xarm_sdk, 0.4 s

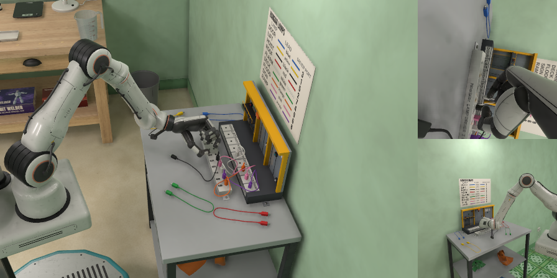R 713 50 859, 33 -81 -47, 94 33 10, 11, tips 24 44 155, 25 90 157, 9 62 105, -14 58 93, -30 56 84. Base. Camera 66 -1074 2033, 37 66 -65, 89 -45 4
arm.set_servo_cartesian([712.9, 49.8, 859.0, 168.0, 61.0, 98.6])
arm.set_gripper_position(66)
arm.move_thumb(24.1, 44.0, 154.8)
arm.move_index(24.5, 90.3, 157.0)
arm.move_middle(9.0, 61.6, 105.2)
arm.move_ring(-13.8, 57.7, 92.9)
arm.move_little(-30.4, 56.1, 83.5)
base.move(0.0, 0.0, 0.0)

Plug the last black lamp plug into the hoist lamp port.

arm.set_servo_cartesian([693.9, 87.7, 868.2, 159.2, 54.7, 101.1])
arm.set_gripper_position(65)
arm.move_thumb(24.2, 43.4, 155.0)
arm.move_index(24.7, 90.2, 156.2)
arm.move_middle(9.0, 62.0, 105.8)
arm.move_ring(-13.8, 56.9, 93.8)
arm.move_little(-29.7, 55.2, 84.9)
base.move(-0.1, 0.1, 0.0)
